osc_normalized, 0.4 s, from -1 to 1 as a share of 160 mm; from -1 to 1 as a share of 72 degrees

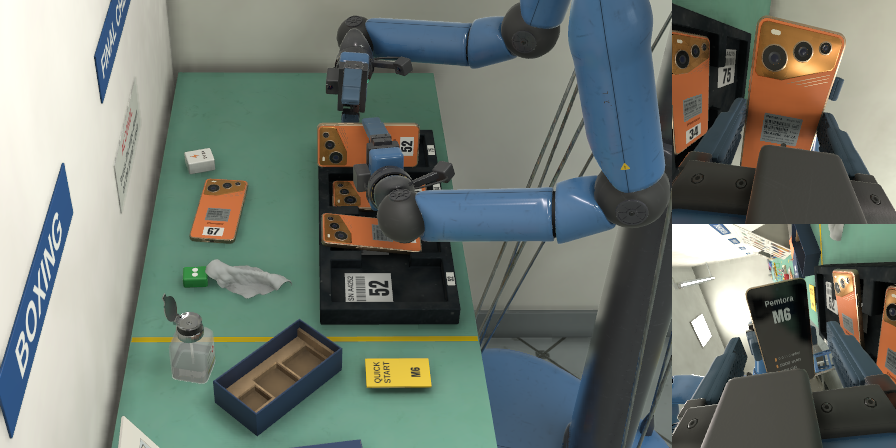R 400 -50 968, -15 98 -14, 5 -13 -99, 88. L 349 15 964, 39 -91 -16, 6 -15 99, 78. Base. Camera 106 1387 1965, 16 -75 -64, -97 -23 2

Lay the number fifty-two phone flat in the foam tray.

[-0.146, 0.027, -0.145, -0.374, -0.154, -0.053, -0.86, -0.139, 0.311, -0.170, 0.361, 0.089, -0.002, -0.44, 0.000, 0.000, 0.000]
